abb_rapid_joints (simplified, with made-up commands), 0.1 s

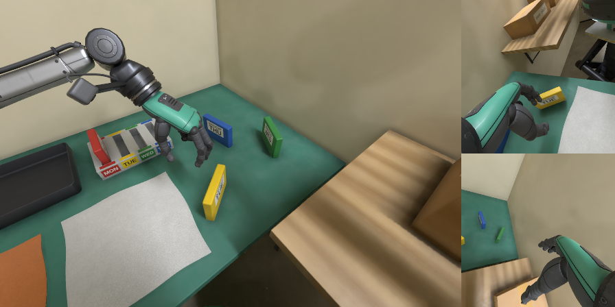R joints 19 128 41 108 125 -88 39, 356 -237 1312, 0 0 -100, 100 0 0, 96, tips 15 -12 123, 21 106 124, 4 106 125, -13 107 122, -28 104 102. L joints 91 61 -76 111 118 -76 -39, 409 137 984, -14 3 -99, 0 100 3, 45, tips 15 -17 124, 23 -77 125, 7 -77 125, -10 -40 66, -22 -39 60. Torso joints 229. Base. Head 6 38. Camera 147 9 1280, 69 8 -72, 10 -100 -1
T_ROB_R: MoveAbsJ [19.0,128.0,41.1,107.7,124.5,-87.6,38.9], v10, fine, tool0;
T_ROB_R: g_MoveTo 96.0;
T_ROB_R: Set_thumb [14.9,-12.1,123.1];
T_ROB_R: Set_index [21.1,105.7,124.2];
T_ROB_R: Set_middle [3.9,106.3,125.3];
T_ROB_R: Set_ring [-12.5,106.7,121.6];
T_ROB_R: Set_little [-28.2,104.4,102.2];
T_ROB_L: MoveAbsJ [90.9,61.0,-76.0,110.9,117.6,-75.8,-39.2], v10, fine, tool0;
T_ROB_L: g_MoveTo 45.3;
T_ROB_L: Set_thumb [15.3,-16.6,124.1];
T_ROB_L: Set_index [23.4,-77.0,125.3];
T_ROB_L: Set_middle [6.5,-76.9,125.0];
T_ROB_L: Set_ring [-10.0,-40.0,65.8];
T_ROB_L: Set_little [-21.5,-39.1,59.5];
Set_torso [228.6];
Set_base [0.0,0.0,0.0];
Set_head [5.7,37.9];

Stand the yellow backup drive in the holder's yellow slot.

T_ROB_L: MoveAbsJ [89.6,54.8,-75.7,111.8,116.7,-74.5,-39.1], v300, fine, tool0;
T_ROB_L: Set_thumb [15.4,-16.8,124.1];
T_ROB_L: Set_index [23.3,-76.9,125.3];
T_ROB_L: Set_middle [6.5,-77.0,125.0];
T_ROB_L: Set_ring [-10.1,-40.2,65.8];
T_ROB_L: Set_little [-20.9,-39.0,58.8];
Set_head [5.6,37.7];
